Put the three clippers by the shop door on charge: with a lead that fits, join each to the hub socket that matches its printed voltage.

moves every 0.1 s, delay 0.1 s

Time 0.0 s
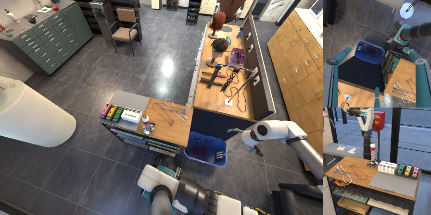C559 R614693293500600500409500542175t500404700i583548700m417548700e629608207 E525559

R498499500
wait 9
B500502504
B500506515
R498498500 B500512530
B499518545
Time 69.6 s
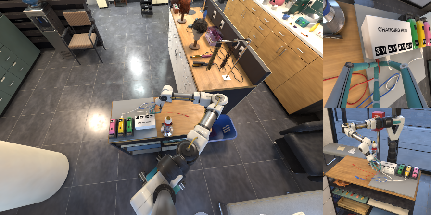C560 R475743373453586478421471554000t500499695i502506697m492502698e587658346 E458560

Rt500508497i484486491m522490490
Rt500503499i491490495m515493494
Rt500493505i505497503m497504502
Rt500495505i503497503
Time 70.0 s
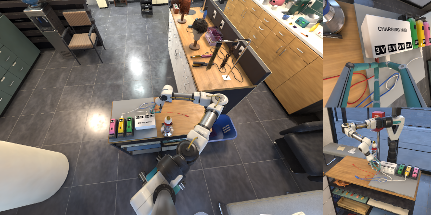C560 R475743373454586478421471554000t500496696i502506697m492502698e587658346 E458560

Rt500498503i506499502
R499501497i499496499m502499500
Rt500506497i492492496m509495497
R500499499i491493496
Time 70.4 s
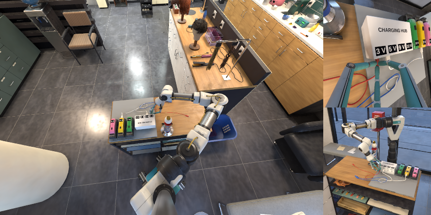C560 R475743373454586478421471554005t500493699i507506699m491505699e587658346 E458560

hold
R500499498
hold
hold
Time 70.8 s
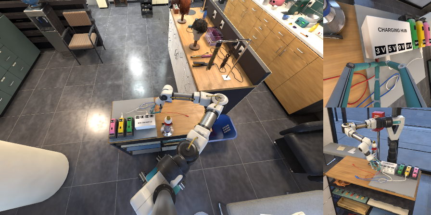C560 R475743373454586478421471554000t500495698i504505698m494503698e587658346 E458560

Rt500502499i494495498m505497498
Rt500497500i500498499m500500499
Rt500489501i508503500m493504500
Rt500486501i513505501m489507501
Rt500490501i512506501m489507502
Ri506503501m493504502
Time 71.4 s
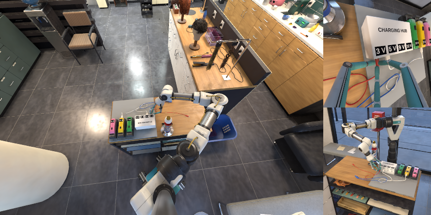C560 R475743373454586478421472554021t500482699i514508699m486508699e587658346 E458560

Rm498501501
hold
Rm501499499
Rm501499500
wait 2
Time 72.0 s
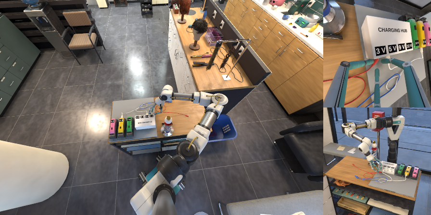C560 R475743373454586478421471554027t500481699i518510700m483510700e587658346 E458560

R501499499500502497500i499499499m502499499
R501499500500504494500t500504499i493496498m507496498
R501498501501508488500t500501500i498499500m501500500
R502498502501512483500t500502499i497499499m503498499
R501498503502516479500t500499501i502502501m497502501
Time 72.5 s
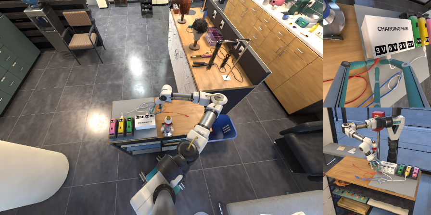C560 R476743374460590480422478559020t500483699i514508699m486508699e585659348 E458560

R500499504503518477500t500499501i502501501
R499499504505518477500
R498501504506518477500
R497504503506516480500
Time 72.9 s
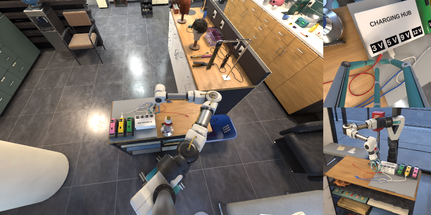C560 R478744376483598490432496574024t500482700i516509699m484509699e575659355 E458560

R497509503505514484500
R498513501503509490500
R500516500502505495500
R500513499
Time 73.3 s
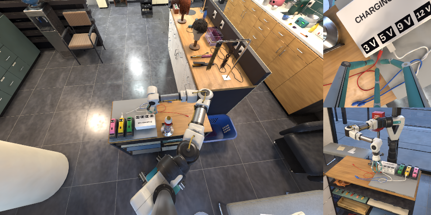C560 R479748378499600496444503583024t500482700i516509699m484509699e567661359 E458560

R500509498
hold
R500502498
hold
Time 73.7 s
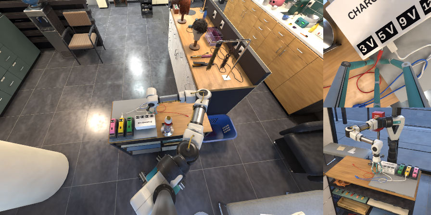C560 R479751378500600497445502584023t500482700i515509699m484509699e566662359 E458560

hold
Rt500505500i496498501m503499501
R500501498
Rt500505500i496498500m504499500
Rt500505500i494497499m506499500
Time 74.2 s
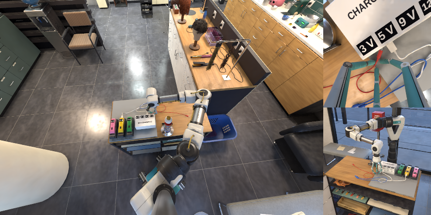C560 R478750379500600497445502584019t500487700i515508700m484508700e566662359 E458560

Rt500505500m506498500
Rt500505500m505498500
Rt500505500i495498500m505498500
Rt500506500m504497500
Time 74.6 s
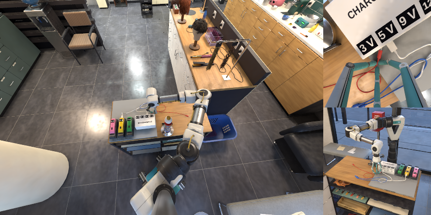C560 R479750379500600497445502584009t500493700i510505700m488507700e566662359 E458560

Rt500506500i495497500m505497500
Rt500507499i494497499
Rt500508499i494496499m506496499
Rt500504499i493495499
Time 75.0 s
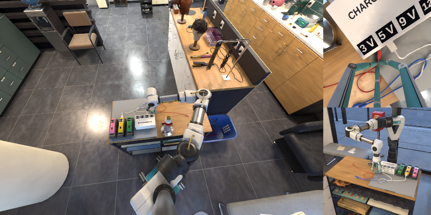C560 R479750379500600497445502584007t500495701i509506701m488508701e566662359 E458560

Ri497498499m507495499
hold
Rt500504498
Rm508495498
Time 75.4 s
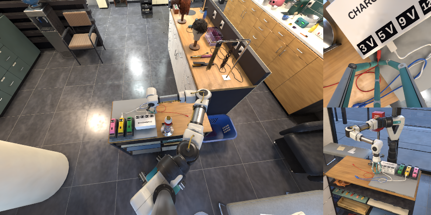C560 R479750379500600498445502584007t500495701i509506701m489507701e566662359 E458560

hold
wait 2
Rm507496499
Rt500505498i495497498m505497498
Rt500509496i490494496m510494496
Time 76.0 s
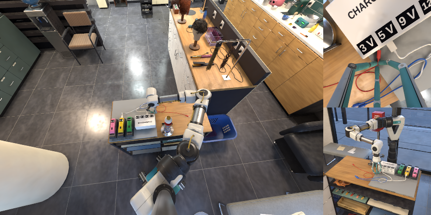C560 R479750379500600498445502584007t500495701i509506701m489506701e566662359 E458560

Rt500513495i485491494m515491494
Rt500515494i483490493m518490493
hold
hold
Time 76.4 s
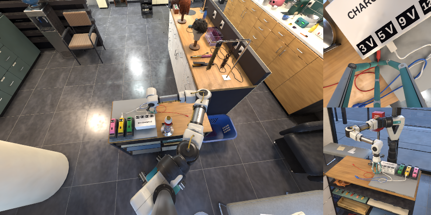C560 R478750379500600497445502584005t500496700i508506700m490506700e566662359 E458560

hold
hold
hold
hold
R500502498
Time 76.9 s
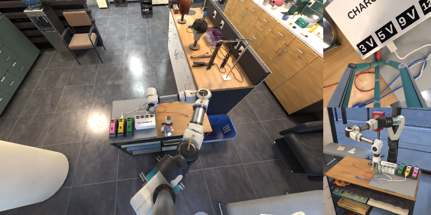C560 R478750379500600497445502584004t500496700i508506700m490506700e566662359 E458560

R500501499499498499500
R499500501499496499500
R498499504500494500500
R497497507500490500500
R495496510500487500500e493496503
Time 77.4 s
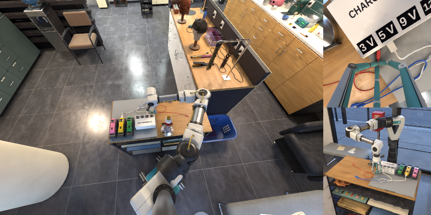C560 R478750380501600497441503581004t500496700i508506700m491505700e565662360 E458560

R494496511500483500500
R494496511500481500500
R495498511500480500500
R495499512500480500500
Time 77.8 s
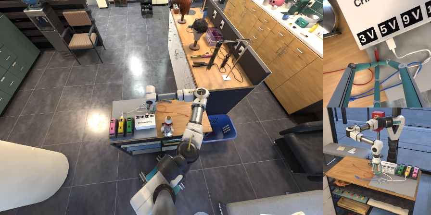C560 R477750384501600497426503567004t500496700i508506700m491505700e562661361 E458560

R494501511500481500500
R495502509501484500500
R496502507501488500500
R498501505501492500500
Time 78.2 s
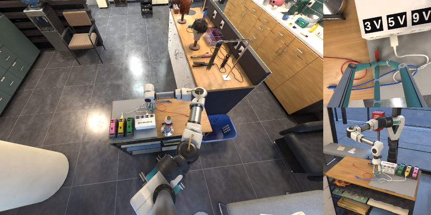C560 R475750388502600497413503550004t500496700i508506700m491505700e559661361 E458560

R498501503500495500500
hold
hold
hold
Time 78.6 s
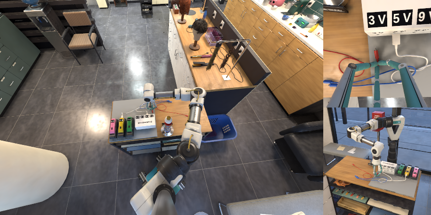C560 R474750389502600497410503544003t500496700i508505700m491505700e558661362 E458560

hold
hold
hold
R500499499
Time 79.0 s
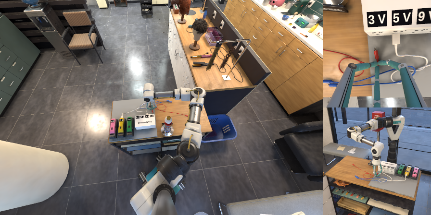C560 R474750389502600497410503544003t500496700i508506700m491505700e558661362 E458560

hold
hold
hold
hold
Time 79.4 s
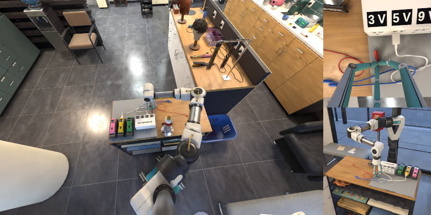C560 R474750389502600497411503545003t500496700i508506700m491505700e558661362 E458560

Rt500510496i487491494m513493495
Rt500498498i496497497m503498497
Rt500487499i506503499m494504499
Rt500484500i509505500m491506500
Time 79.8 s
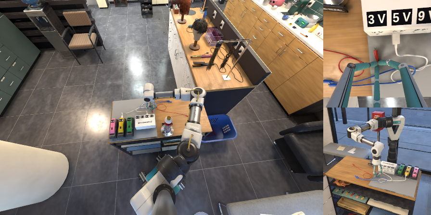C560 R474751389502600497411503545008t500491699i509505699m490505698e558661362 E458560

Rt500487501i510506501m491506501
Rt500495501i505503501m496502501
Ri502501500m498501501
Rt500501500
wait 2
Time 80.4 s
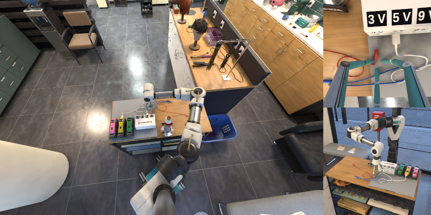C560 R474750389502600497411503545028t500480700i518510699m482510699e558661362 E458560

Rm499501500
R500498498
R500495498
R501492497
R501488495500502500500
R502486492499504500500
R502486489498506500500
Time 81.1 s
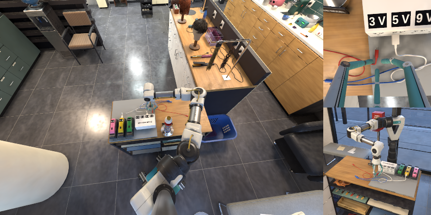C560 R475748388502600497411503546029t500480700i518510699m482511699e559660361 E458560

R502488488498507500500m501500500
R502491488498507500500
R502493490498506500500
R502495492
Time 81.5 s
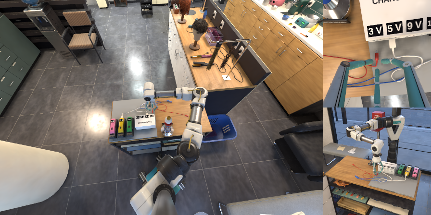C560 R475744385502600495415504553028t500480700i518510699m483510699e561659361 E458560

R501497495499502500500
hold
hold
Rt500501500
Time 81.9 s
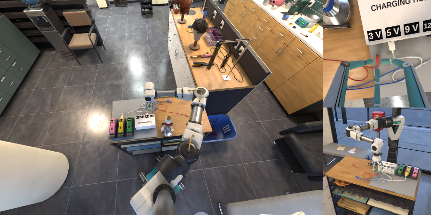C560 R476744383502600493416505555028t500480700i518510699m483510699e562659361 E458560

R500500498501503500500t500503499i497499499m502498499
R501503498502508500500t500507498i492495498m508495498
R502507497504514500500t500501500i499499500m501499500
R503510497505519500500t500504499i496497499m504498499
R503512497505518500500t500497501i503502501m497502501
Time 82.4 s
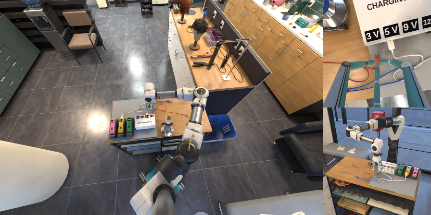C560 R476746383501600496423503564019t500484699i514508699m487508698e563660360 E458560

R502513498504514501500
R501511498502508501500
R500508498501504500500
R500504499
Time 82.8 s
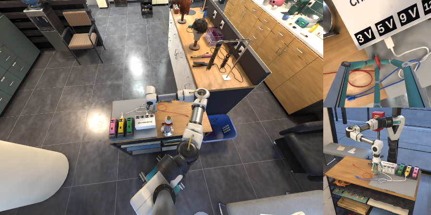C560 R477750383500600500434500575023t500482699i516509699m485509699e564662360 E458560

R499501499
hold
hold
Rt500505500i497498500m503498500
hold
